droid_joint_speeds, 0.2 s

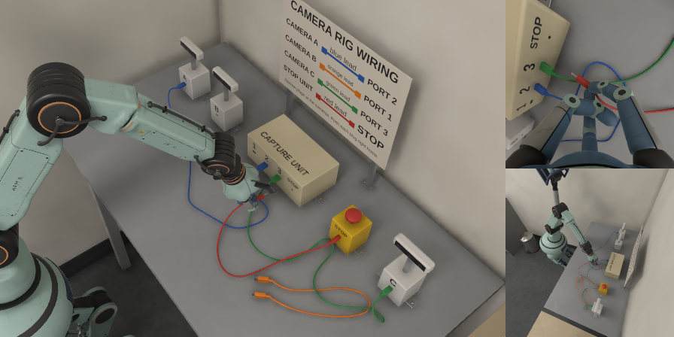R joints 20 22 104 23 26 141, 526 -163 911, 37 -1 -93, -93 -2 -37, 12, tips 0 29 103, 6 3 145, -7 3 145. Torso joints 218. Base. Camera 54 -809 2010, 37 51 -77, 81 -59 0

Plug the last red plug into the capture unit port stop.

[0.06, 0.26, -0.43, 0.04, 0.10, -0.05, 0.82, 0.000, 0.000, 0.000, 0.000, 0.000, 0.000, 0.000, 0.000, 0.000, 0.000, 0.000, 0.000, 0.00]
